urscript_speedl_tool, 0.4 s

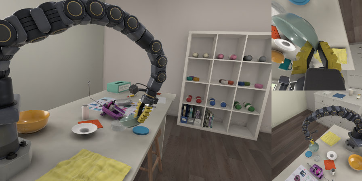R 31 236 589, -33 94 -6, 56 15 -81, 0. Camera 1081, 1 22 98, 100 -7 0

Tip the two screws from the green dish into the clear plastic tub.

speedl(in_tool([0.057, -0.085, -0.028, -0.52, 0.25, -0.04]), a=5)
rq_move(255)
